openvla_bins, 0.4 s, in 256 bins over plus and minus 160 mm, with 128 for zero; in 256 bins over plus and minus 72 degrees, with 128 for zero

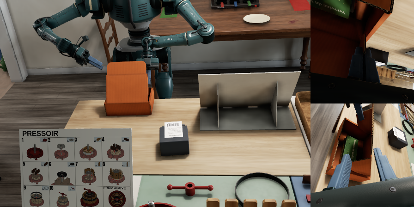R -277 -191 1889, 87 49 -6, 6 -22 -97, 40. L -37 -105 1879, 1 97 -26, 100 -2 -3, 2. Base. Camera 1021, -9 -85 -52

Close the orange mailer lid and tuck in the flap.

154 125 117 139 142 111 93 128 128 128 128 128 128 0 128 128 128
